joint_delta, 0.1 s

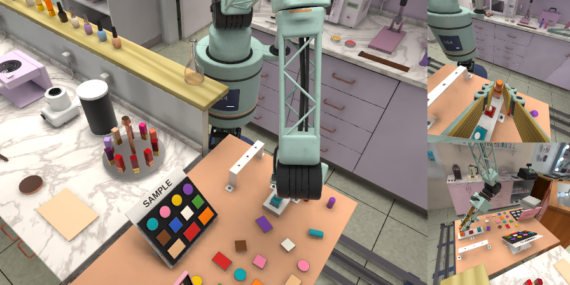R joints -16 50 98 21 74 -165, 578 278 97, -69 16 -70, 23 97 0, 27. Torso joints 149. Base. Camera 1231 106 854, -68 -9 -72, -15 99 1

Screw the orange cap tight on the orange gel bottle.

R494479525497459501500
